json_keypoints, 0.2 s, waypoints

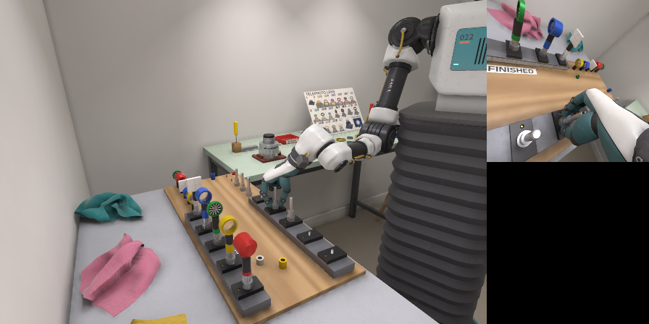R 502 -343 61, 0 0 -100, 41 -91 1, 13, tips 12 33 124, 23 60 125, 7 60 125, -10 41 57, -22 41 51. Base. Camera 1096 114 459, -67 -66 -34, -69 72 -4
{"arm": {"points": [501.8, -342.5, 180.9, 495.7, -328.2, 60.8, 509.1, -357.9, 61.0], "thumb": [11.5, 32.6, 124.2], "index": [23.5, 59.8, 125.0], "middle": [7.2, 60.5, 125.3], "ring": [-10.3, 41.4, 56.6], "little": [-21.5, 40.9, 51.1]}, "base": [0.0, 0.0, 0.000]}

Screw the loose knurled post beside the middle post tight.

{"arm": {"points": [502.2, -343.2, 181.0, 499.6, -334.2, 61.0, 505.1, -353.4, 61.1], "thumb": [20.5, 62.4, 111.3], "index": [20.8, 46.2, 119.9], "middle": [5.2, 46.3, 118.3], "ring": [-10.1, 43.3, 55.6], "little": [-21.3, 41.4, 51.0]}}
